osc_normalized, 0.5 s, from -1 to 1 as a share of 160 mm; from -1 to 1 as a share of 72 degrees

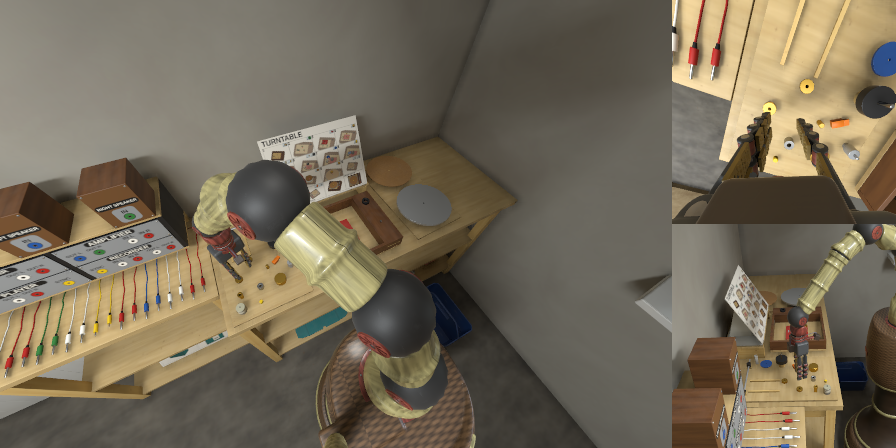R 546 314 92, 0 -1 -100, 42 -91 1, 41. Base. Camera 45 166 899, 54 -25 -80, -41 -91 0

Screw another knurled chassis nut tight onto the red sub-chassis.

[0.003, 0.179, -0.197, -0.001, 0.005, 0.087, 0.38, 0.000, 0.000, 0.000]
